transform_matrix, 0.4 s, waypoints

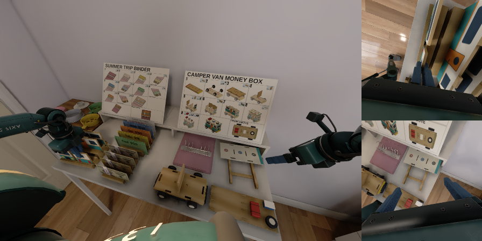R 474 -236 201, 40 31 -86, 61 -79 -1, 110. L 335 561 87, 0 -1 -100, 100 9 -1, 5. Base. Head 16 39. Camera 112 24 571, 75 22 -62, 28 -96 0
right matrix: 0.685 0.611 0.396 0.474 0.525 -0.792 0.312 -0.236 0.504 -0.006 -0.863 0.201; gripper: 0.110
left matrix: -0.091 0.996 -0.005 0.335 0.996 0.091 -0.005 0.561 -0.005 -0.005 -1.000 0.087; gripper: 0.005
base: 0.000 0.000 0.000
head: 0.283 0.674

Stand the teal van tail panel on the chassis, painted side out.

right matrix: 0.678 0.621 0.392 0.473 0.533 -0.783 0.319 -0.235 0.506 -0.007 -0.863 0.200
left matrix: -0.091 0.996 -0.005 0.335 0.996 0.091 -0.005 0.561 -0.004 -0.005 -1.000 0.121; gripper: 0.000
base: -0.001 0.000 0.000
head: 0.282 0.675
